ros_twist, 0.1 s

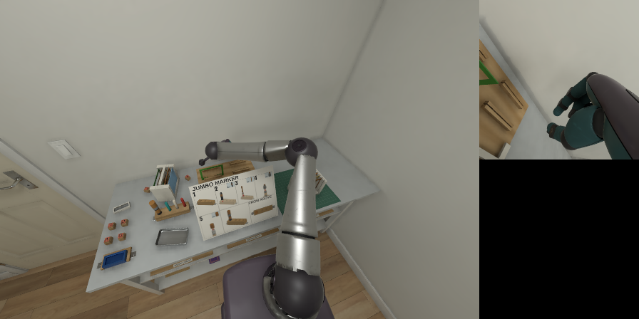R 693 93 234, 19 -55 -82, 98 20 9, 4, tips 15 34 124, 16 61 125, 7 44 74, -10 40 66, -22 39 59. Base. Camera 24 141 857, 70 -11 -71, -15 -99 0

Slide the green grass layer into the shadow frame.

twist: {linear: {x: 0.046, y: 0.224, z: -0.028}, angular: {x: -0.05, y: -0.02, z: 0.03}}
gripper: {position: 0.004}
thumb: {thumb_x: 0.000, thumb_y: 0.000, thumb_z: 0.000}
index: {index_x: 0.000, index_y: 0.000, index_z: 0.000}
middle: {middle_x: 0.000, middle_y: 0.000, middle_z: 0.000}
ring: {ring_x: 0.000, ring_y: 0.000, ring_z: 0.000}
little: {little_x: 0.000, little_y: 0.000, little_z: 0.000}
cmd_vel: {linear: {x: 0.000, y: 0.000}, angular: {z: 0.00}}
